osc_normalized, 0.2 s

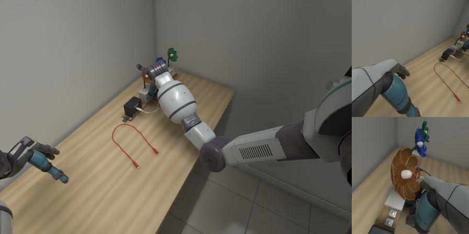R 809 -439 46, 27 28 -92, -6 -95 -30, 0, tips 23 44 133, 27 68 136, 9 56 78. L 803 132 181, -33 -33 -88, -90 38 20, 119, tips 22 14 152, 30 -130 154, 6 -130 154. Base. Camera 309 264 795, 31 -62 -72, -88 -48 4

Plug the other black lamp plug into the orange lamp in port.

[0.012, -0.005, 0.000, 0.000, 0.000, 0.000, 1.00, 0.000, 0.000, 0.000, 0.000, 0.000, 0.000, 0.000, 0.000, 0.000, 0.000, 0.000, 0.000, 0.000, 0.000, 0.000, -1.00, 0.000, 0.000, 0.000, 0.000, 0.000, 0.000, 0.000, 0.000, 0.000, 0.000, 0.000, 0.000]
